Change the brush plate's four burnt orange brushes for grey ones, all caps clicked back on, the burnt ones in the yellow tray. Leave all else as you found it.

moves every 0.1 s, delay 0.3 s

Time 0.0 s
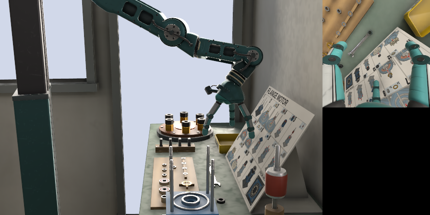C512 R554585558500600500597500524148t500416653i573542653m427542653e509506575

hold
R498502498500499500500t500506500i495497500m505497500
R494505495500497501500t500512500i490494500m510494500
R491508492501495502500t500511500i490494500m510494500
R489509491501493503500t500509500i491495500m509495500
R488508492501491504500t500506500i491495500m509495500
R488508494501490504500t500505500i491495500m509495500
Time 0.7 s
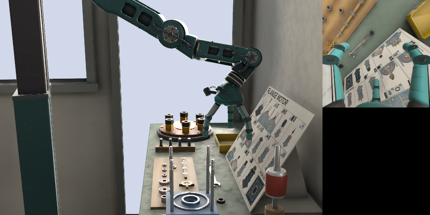C512 R552587557499600500596501526134t500425653i565538653m435538653e508508575

R489507496501488504500t500505500i491495500m509495500
R489507498501487504500t500507500i491495500m509495500
R490506500502486504500t500508500i491495500m509495500
R491505502502485504500t500508500i490494500m510494500
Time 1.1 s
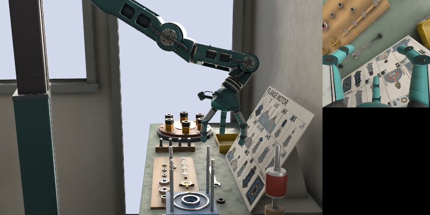C512 R547590554493600502592505540112t500433653i555532653m445532653e507510574

R492505505502484504500t500508500i490494500m510494500
R493505508503484503500t500508500i490494500m510494500
R495503511503483502500t500508500i490494500m510494500
R496503513503483502500t500508500i489494500m511494500
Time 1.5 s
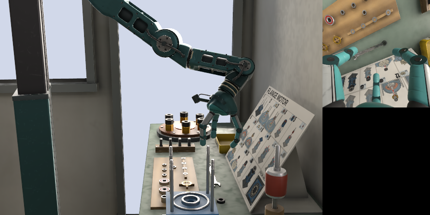C512 R542593554487599503580509559090t500442653i544525653m456525653e503515576

R496502517503483501500t500511500i491495500m509495500
R497501520503483500500t500512500
R496500522503482500500t500513500
R497499524503482499500t500502499i496498499m504498499
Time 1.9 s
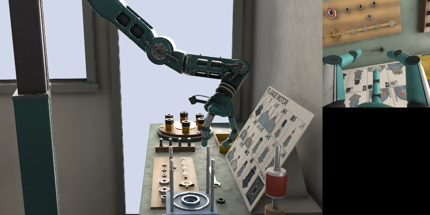C512 R540594559483598504563508577064t500452653i532518653m468518653e499522580

R497499526503483498500t500506497i490494496m510494496
R497498528503483498500t500502499i499499499m501499499
R497498529503483498500t500509499i494497498m506497498
R497498530502484497500t500512498i489494496m511494496
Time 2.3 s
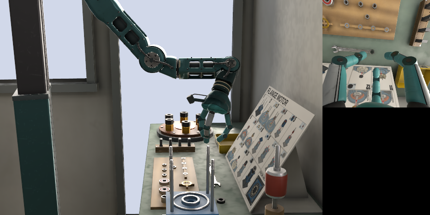C512 R539594569483598503540504592049t500463652i527515652m473515652e491529587

R497497531502484497500t500515495i484491492m516491492
R498497531502484497500t500498501i505503502m495503502
R498497531502485496500t500492503i513508505m487508505
R497497531502485496500t500490504
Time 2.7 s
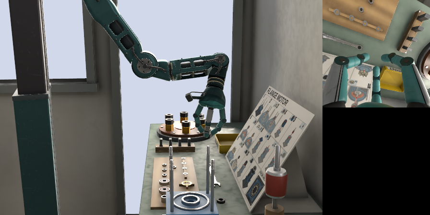C512 R538593582486599502516500599026t500474650i517510649m483510649e484535593

R498497530501486497500
R499497529501486497500
R499497528501487497500
R498497527501488497500
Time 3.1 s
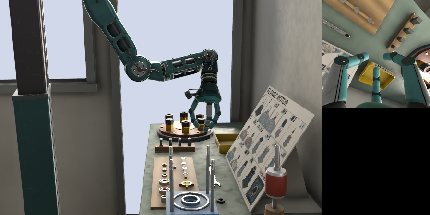C512 R537592595491600502493498600043t500469652i525515652m475515652e477538598

R498497525500489497500
R499497524500490497500
R499497521500491497500
R499497518500492497500
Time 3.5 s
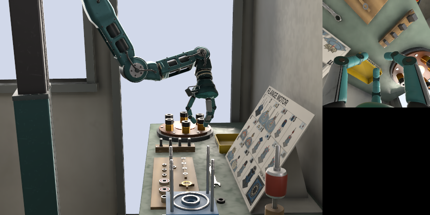C512 R537590607495600501474498596046t500469652i527515652m473515652e473540602

R499498515500493498500
R499499511500495499500
R500499507500497499500
hold
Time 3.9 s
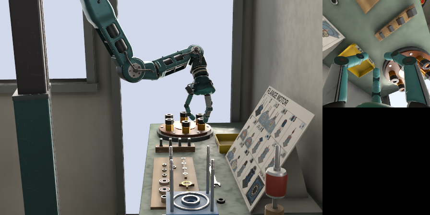C512 R536589616499600500461500592046t500469652i527515652m473515652e471540605

R500500501
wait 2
R498500504500498500500
R495499511500496500500
R489499522500494500500
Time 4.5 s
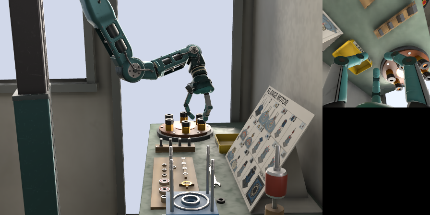C512 R536589618500600500458500591046t500469652i527515652m473515652e470540606

R482498535500491500500
R478498542501489500500
R478497544501488501500
R481498536500490501500
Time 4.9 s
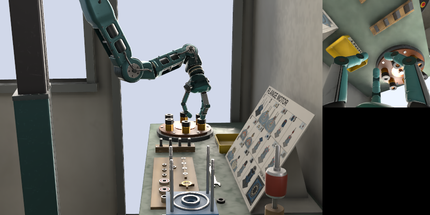C512 R533588625500600500452501587046t500469652i527515652m473515652e468541608

R487499525500493500500
R494499514501496500500
hold
hold
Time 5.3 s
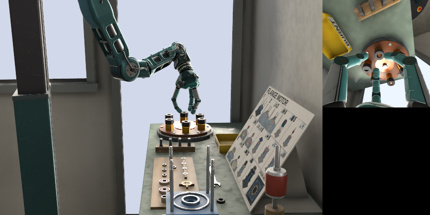C512 R525587642500600499438500579046t500469652i527515652m473515652e465541614

R500501500
R500505500
R500511500
R500519499
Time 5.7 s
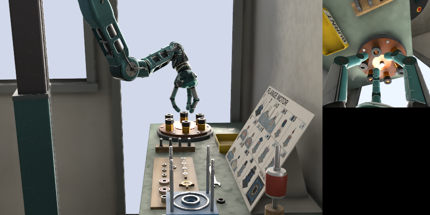C512 R524587644500600500436500577046t500469652i527515652m473515652e464541615

R500526499
R500526499
R500521500t500503500i498499500m502499500
R500514500t500508500i493496500m507496500
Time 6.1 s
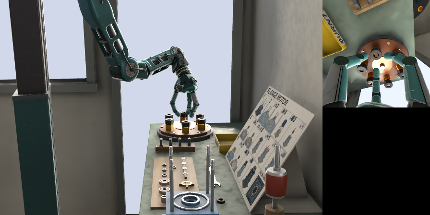C512 R524593644500600500437500577046t500469652i527515652m473515652e464541614

R499509500t500512500i490494500m510494500
Rt500512500i490494500m510494500
R500502500t500504498i495497498m505497498
Rt500514492i482489489m517490489
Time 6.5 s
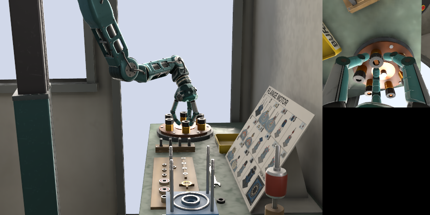C512 R524602644500600500437500577037t500474652i523513652m477513652e463541614

Rt500524486i470483479m529483479
R500501500t500527484i468481476m532482476
R500498500t500526485m530482478
R500495500i469482478
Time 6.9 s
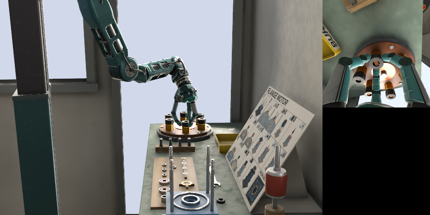C512 R524602644500600500436500577029t500477652i520512652m481511652e463541614

R500492500
R499491500t500525486
R499488500
R501484498
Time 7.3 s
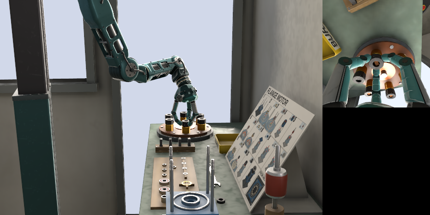C512 R524601644500600500436500577028t500478651i520511651m481511651e463541614

R505489491500501500500t500525487m529483480
R510498481500503500500
R514509472500506500500t500524487i470482479
R517518467500507500500
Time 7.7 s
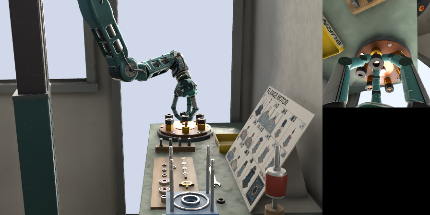C512 R524596644500600501437500577028t500478651i520511651m481511651e463541614

R517525466499508500500
R516528468499508500500
R513530476500506500500i471483480m528484481
R508529484500504499500
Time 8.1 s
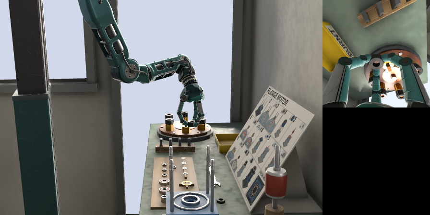C512 R530601631500600500444499583028t500478651i520511651m481511651e465542610

R504523492500502499500
R501516498t500518491i477486486m522487487
R500510500t500506498i492495497m508495497
R500506500t500499500i501500500m499500500
